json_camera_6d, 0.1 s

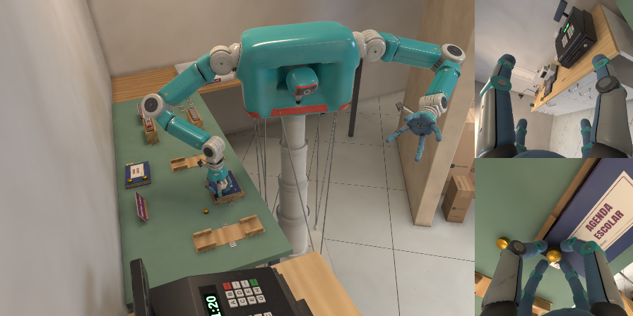R -73 135 1416, 7 82 57, 99 -13 6, 29, tips 0 -22 123, 22 0 123, 0 21 123, -21 0 123. L 539 -58 1065, -60 58 -54, -68 -1 74, 126, tips 0 73 123, 73 0 123, 0 -73 123, -73 0 123. Base. Camera 964, -8 -81 -57
{"right": {"position": [-0.073, 0.135, 1.416], "rotation": [-0.129, -0.564, 0.816, 0.989, -0.134, 0.064], "gripper": 0.029, "thumb": [0.000, -0.022, 0.123], "index": [0.022, 0.000, 0.123], "middle": [0.000, 0.021, 0.123], "ring": [-0.021, 0.000, 0.123]}, "left": {"position": [0.539, -0.058, 1.065], "rotation": [-0.424, -0.812, -0.401, -0.677, -0.011, 0.736], "gripper": 0.126, "thumb": [0.000, 0.073, 0.123], "index": [0.073, 0.000, 0.123], "middle": [0.000, -0.073, 0.123], "ring": [-0.073, 0.000, 0.123]}, "base": [0.000, 0.000, 0.000]}

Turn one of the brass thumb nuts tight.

{"right": {"position": [-0.074, 0.135, 1.416], "rotation": [-0.606, -0.423, 0.673, 0.792, -0.401, 0.461], "gripper": 0.029, "thumb": [0.000, -0.022, 0.123], "index": [0.021, 0.000, 0.123], "middle": [0.000, 0.020, 0.123], "ring": [-0.022, 0.000, 0.123]}, "left": {"position": [0.539, -0.058, 1.065], "rotation": [-0.424, -0.812, -0.401, -0.676, -0.010, 0.736], "gripper": 0.126, "thumb": [0.000, 0.073, 0.123], "index": [0.073, 0.000, 0.123], "middle": [0.000, -0.073, 0.123], "ring": [-0.073, 0.000, 0.123]}, "base": [0.000, 0.000, 0.000]}
